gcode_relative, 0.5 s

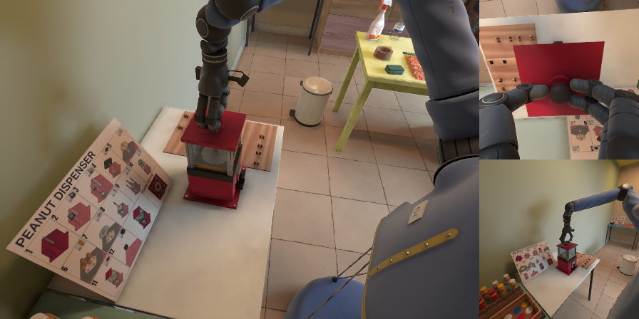R 718 -61 296, 0 0 -100, -17 99 0, 34, tips 0 -29 159, 15 27 160, -15 27 160. Base. Camera 402 451 788, 28 -61 -74, -89 -46 5

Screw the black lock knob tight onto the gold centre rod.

G91 G1 X1.5 Y1.2 Z0.5 A-0.2 B0.0 C53.7 S33.4
